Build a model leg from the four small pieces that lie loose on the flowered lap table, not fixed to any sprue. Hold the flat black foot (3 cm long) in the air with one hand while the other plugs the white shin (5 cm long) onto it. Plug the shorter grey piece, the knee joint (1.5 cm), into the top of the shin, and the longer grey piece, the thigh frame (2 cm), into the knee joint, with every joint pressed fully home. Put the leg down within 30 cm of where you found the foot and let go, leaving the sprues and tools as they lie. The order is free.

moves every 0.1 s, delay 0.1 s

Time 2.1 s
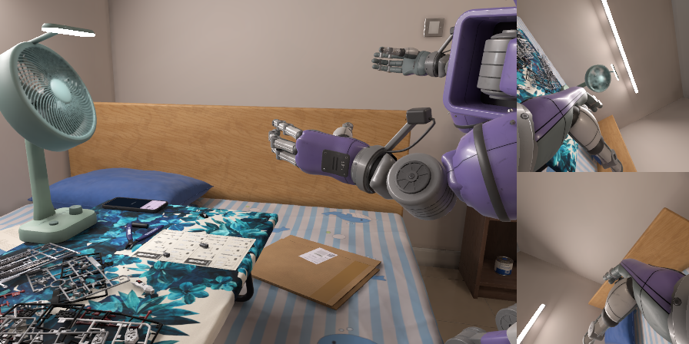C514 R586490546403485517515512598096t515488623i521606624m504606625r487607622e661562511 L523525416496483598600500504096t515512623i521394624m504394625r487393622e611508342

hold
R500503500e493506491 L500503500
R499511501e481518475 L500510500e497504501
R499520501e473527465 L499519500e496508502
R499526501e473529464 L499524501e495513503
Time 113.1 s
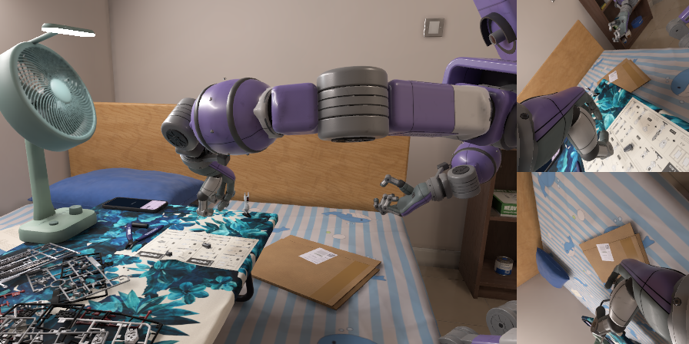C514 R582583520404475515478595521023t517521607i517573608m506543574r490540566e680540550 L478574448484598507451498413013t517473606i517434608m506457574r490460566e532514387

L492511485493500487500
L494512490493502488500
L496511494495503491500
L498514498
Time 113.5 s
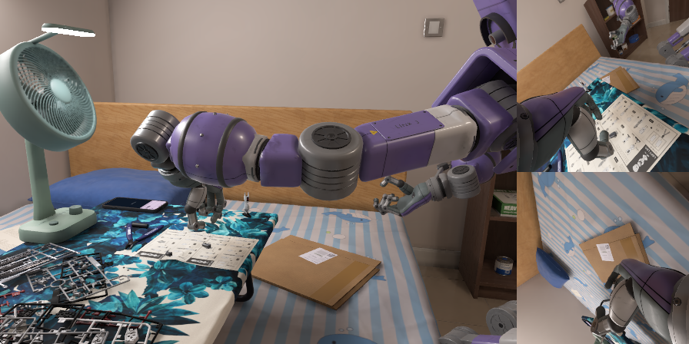C514 R582583520404475515478595521023t517521607i517573608m506543574r490540566e680540550 L476579440504600498449501414013t517473606i517434608m506457574r490460566e528536401

L499512500
L499506500
hold
hold
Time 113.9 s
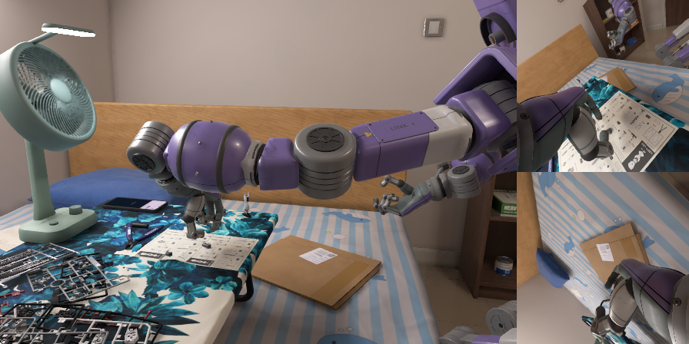C514 R582583520404475515478595521023t517521607i517573608m506543574r490540566e680540550 L476583440506600497448500414013t517473606i517434608m506457574r490460566e527537406

L500501500
L498506501t500499500i500501500
L497511502t500496499i500503499m500500499r500500499
L498513502t500498500i500502500m500500501r500500501
L499512500499501500500t500498499i500502499m500500501r499500500
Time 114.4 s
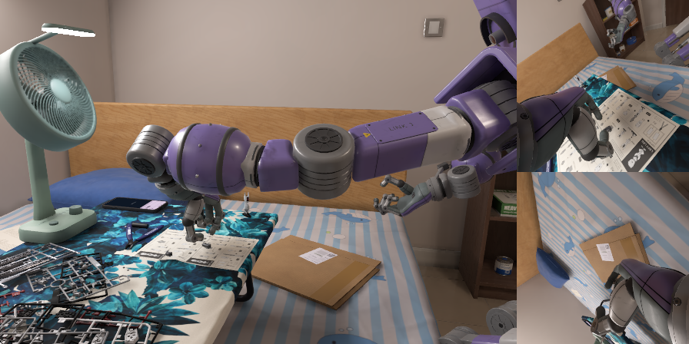C514 R582583520404475515478595521023t517521607i517573608m506543574r490540566e680540550 L475585440506600497448500414012t517472606i517434608m506457574r490460566e526538408

L500509500t501495498i501505498m500500498r500500498
L500506500500500500500t500501500i500501500m500499500r500501500
L500505500t500498499i500504499m500500499r500500499
L500504500t500501502i500499502m500500502r500500501
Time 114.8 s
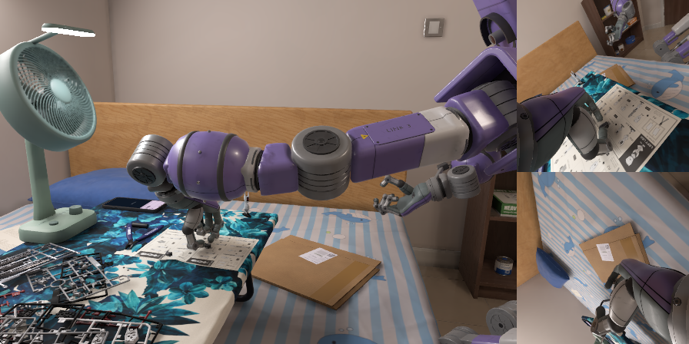C514 R582583520404475515478595521023t517521607i517573608m506543574r490540566e680540550 L475589440506600496448500415006t518468605i518438606m506457573r490460565e526539410

Lt500499500i500502500m500500501
Lt500501501i500498501r500500501
hold
hold
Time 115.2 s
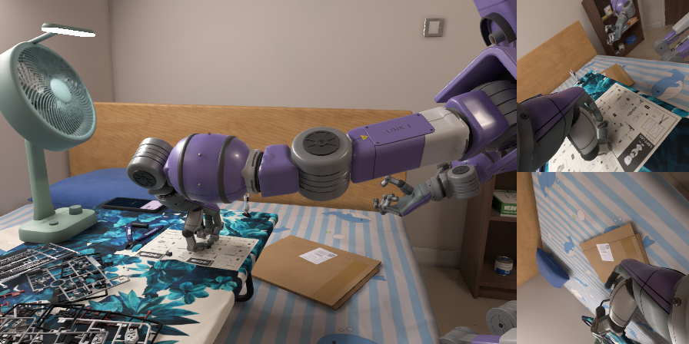C514 R582583520404475515478595521023t517521607i517573608m506543574r490540566e680540550 L475590440506600496448500415006t518469606i518439607m506457574r490460566e526539410

Lt500496501i500504501
hold
hold
Lt500497500i501505500
